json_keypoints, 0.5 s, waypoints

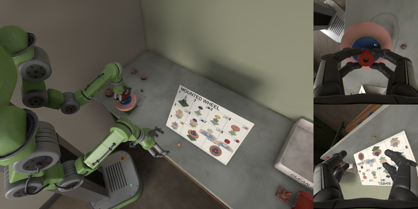R 453 -209 215, 54 -14 -83, 18 98 -5, 90, tips 19 -53 146, 18 53 146, -18 53 147, -18 -53 147. L 373 224 119, 0 0 -100, 77 64 0, 18, tips 18 18 129, 18 -16 131, -18 -15 130, -18 16 131. Base. Camera 365 -520 1017, 16 55 -82, 91 -40 -8
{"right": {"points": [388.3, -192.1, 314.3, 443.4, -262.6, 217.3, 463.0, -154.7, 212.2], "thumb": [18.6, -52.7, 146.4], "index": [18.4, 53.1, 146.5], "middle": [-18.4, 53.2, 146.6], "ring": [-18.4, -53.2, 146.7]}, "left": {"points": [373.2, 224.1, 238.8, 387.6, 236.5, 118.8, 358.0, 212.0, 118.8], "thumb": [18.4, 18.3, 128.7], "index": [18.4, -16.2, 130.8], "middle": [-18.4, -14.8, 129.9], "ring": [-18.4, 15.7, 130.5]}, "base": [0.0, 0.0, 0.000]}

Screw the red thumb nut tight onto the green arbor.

{"right": {"points": [388.1, -192.3, 314.5, 443.1, -262.8, 217.3, 462.8, -154.8, 212.3], "thumb": [18.5, -53.2, 146.4], "index": [18.4, 53.9, 146.4], "middle": [-18.4, 53.6, 146.4], "ring": [-18.4, -52.6, 146.8]}, "left": {"points": [373.5, 224.1, 239.3, 385.1, 225.8, 119.3, 361.7, 222.8, 119.4], "thumb": [18.4, 16.3, 127.8], "index": [18.4, -8.1, 125.8], "middle": [-18.4, -8.7, 125.9], "ring": [-18.4, 6.8, 125.6]}, "base": [0.1, 0.0, 0.000]}
